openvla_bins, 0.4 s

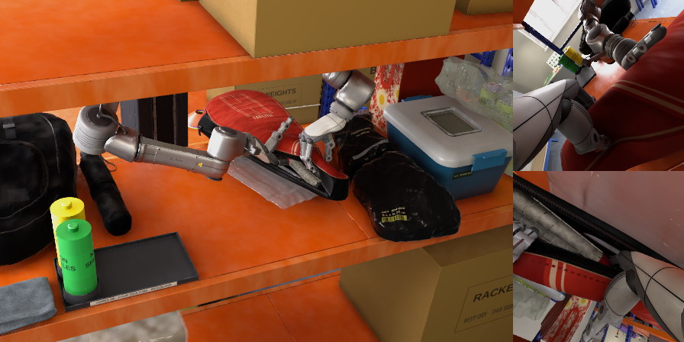R 110 -92 1840, 81 -50 30, 20 72 67, 104, tips 8 -14 132, 23 107 131, 6 105 135, -12 108 128. L 152 -16 1717, -1 92 40, 92 -14 35, 24, tips 13 -16 134, 25 -58 136, 7 -53 136, -12 -60 131. Base. Camera 1064, 5 -83 -55

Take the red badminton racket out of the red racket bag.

128 128 128 128 128 128 255 128 128 128 129 128 129 128 128 128 128 124 127 128 128 128 128 128 128 28 128 130 129 129 126 129 128 127 129 128 128 128 128 128 128
